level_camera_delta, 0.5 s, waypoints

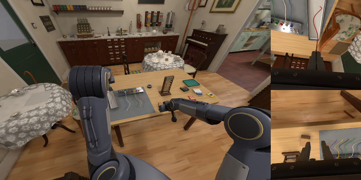R 217 599 449, -12 87 48, -97 -1 -24, 29. L -237 472 610, -23 82 53, -92 -1 -38, 0. Camera 1457, 0 66 75, 100 0 0

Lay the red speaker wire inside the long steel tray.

L505524494497500498502
